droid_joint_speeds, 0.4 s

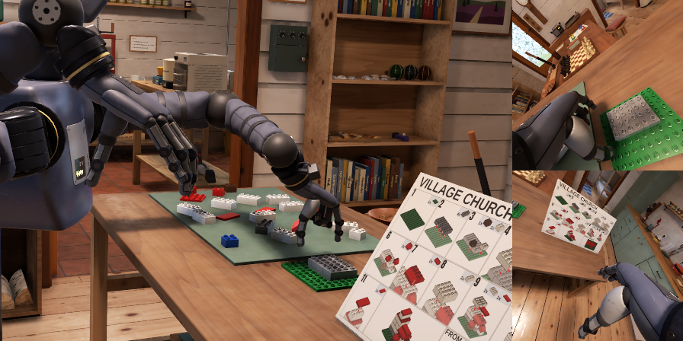R joints 102 105 -57 112 -81 96 -170, 331 -501 1108, 0 0 -100, 100 0 0, 96, tips 15 -12 123, 21 106 124, 4 106 125, -13 107 122, -28 104 102. L joints 93 27 -100 94 56 -87 101, 611 120 865, 0 -1 -100, -86 -51 0, 55, tips 15 0 124, 13 -97 125, 6 -43 67, -10 -42 58, -22 -40 53. Torso joints 594. Base. Camera 485 -1348 1295, -1 98 -19, 100 2 5

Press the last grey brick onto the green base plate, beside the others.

[-0.01, 0.04, -0.04, 0.02, 0.00, -0.06, -0.02, 0.00, 0.000, 0.000, 0.000, 0.000, 0.000, 0.000, 0.000, 0.000, 0.000, 0.000, 0.000, 0.000, 0.000, 0.000, 0.000, 0.01, 0.52, 0.01, 0.47, 0.04, -0.42, 0.53, 0.38, 0.000, -0.003, 0.002, -0.001, 0.010, 0.000, 0.000, -0.003, 0.012, 0.000, 0.001, 0.011, 0.000, 0.000, 0.000, 0.014, 0.000, 0.000, 0.000]
